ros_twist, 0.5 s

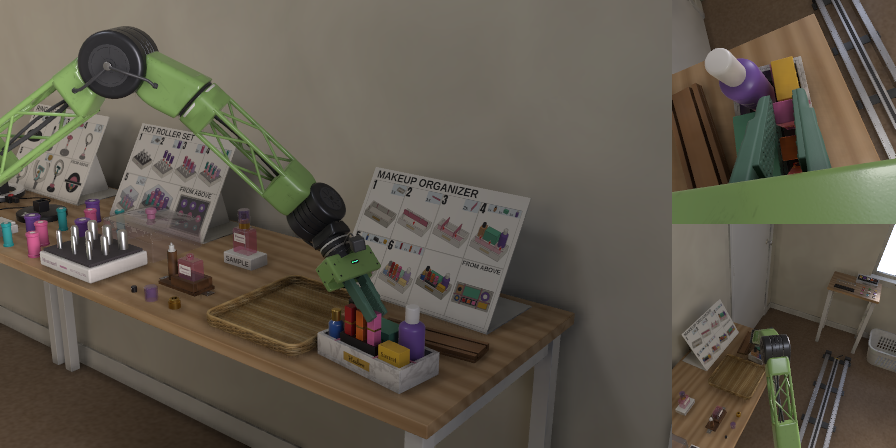R 1110 -94 113, 54 -47 -70, -65 -76 0, 18. Base. Camera 1181 -1486 745, -10 95 -31, 99 11 0

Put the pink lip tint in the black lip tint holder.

twist: {linear: {x: 0.000, y: 0.000, z: -0.009}, angular: {x: 0.00, y: 0.00, z: 0.00}}
gripper: {position: 0.028}
cmd_vel: {linear: {x: 0.000, y: 0.000}, angular: {z: 0.000}}
